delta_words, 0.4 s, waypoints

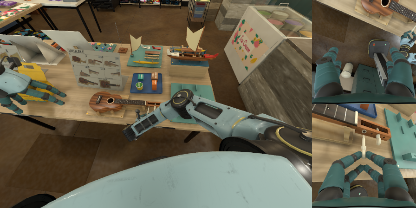R -55 665 308, 32 65 69, 92 -37 -8, 3, tips 19 -10 130, 19 10 131, -19 5 131, -19 -7 131. L -413 315 203, 0 100 0, 97 0 26, 112, tips 19 66 131, 19 -66 131, -19 -66 131, -19 66 131. Base. Head -15 58. Camera 1497, 0 85 53, 100 0 0

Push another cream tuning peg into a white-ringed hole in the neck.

R right 2 away 8 tipaway 0 close 3t500506498i500491496m500491495r500509496 L right 0 tipaway 0 B500500500 E501500
